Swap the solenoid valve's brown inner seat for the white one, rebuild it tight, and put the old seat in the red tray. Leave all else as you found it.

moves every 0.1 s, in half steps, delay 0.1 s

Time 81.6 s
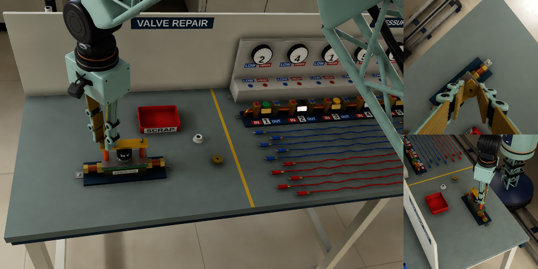C545 R457680420500600500415500553030e534526364

R500500500500416500500
R500500500500418500500
R500500500500418500500
R500500500500418500500
R500500500500416500500
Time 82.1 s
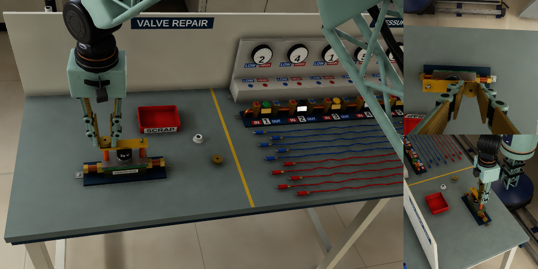C545 R457680420500600500402500481030e534526364

R500500500500422500500
R500500500500450500500
hold
hold
hold
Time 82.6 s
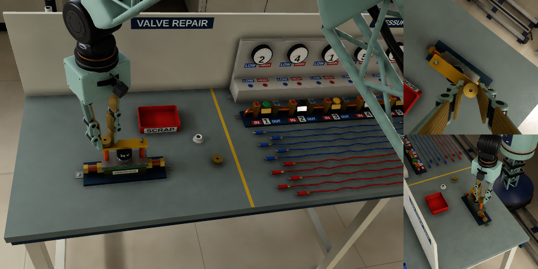C545 R457680420500600500425500434030e534526364

R500500500500534500511
R500500500500568500500
R500500500500584500500
R500500500500584500500
R500500500500582500500
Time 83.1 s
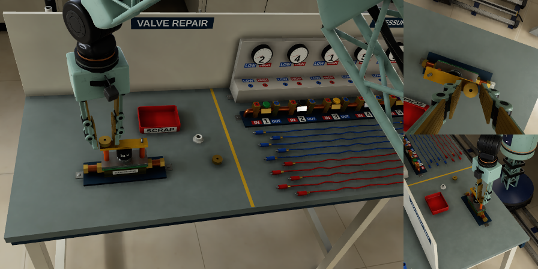C545 R457680420500600500406500467041e534526364

R500500500500582500500
R500500500500584500500
R500500500500584500500
R500500500500582500500
R500500500500582500500
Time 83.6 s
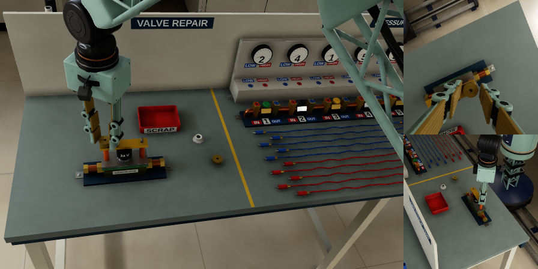C545 R457680420500600500409500541041e534526364

R500500500500582500500
R500500500500582500500
R500500500500582500500
R500500500500584500500
R500500500500584500500
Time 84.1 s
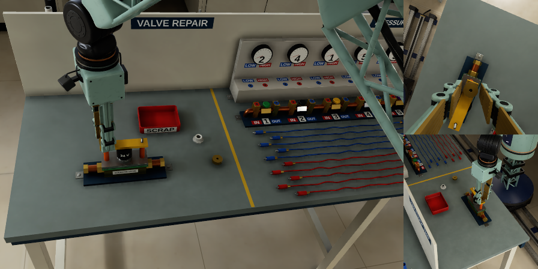C545 R457680420500600500462500593041e534525364

R500500500500582500500
R500500500500582500500
R500500500500582500500
R500500500500584500500
R500500500500584500500
